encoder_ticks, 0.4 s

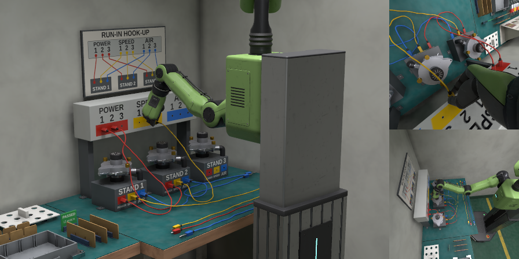R joints 58 -7 62 -94 -117, 731 -120 264, 65 -43 -63, -14 75 -65, 1, tips 16 35 125, 16 58 126, 6 45 63, -10 43 56. Torso joints 714. Base. Camera -1167 1240 733, 76 -62 -21, -64 -77 -1
2708,1966,2756,977,718,1,16,35,125,16,58,126,6,45,63,-10,43,56,714,0,0,2048

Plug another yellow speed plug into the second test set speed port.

2736,1966,2712,988,721,0,18,48,121,18,45,121,6,45,63,-10,44,56,714,0,0,2048
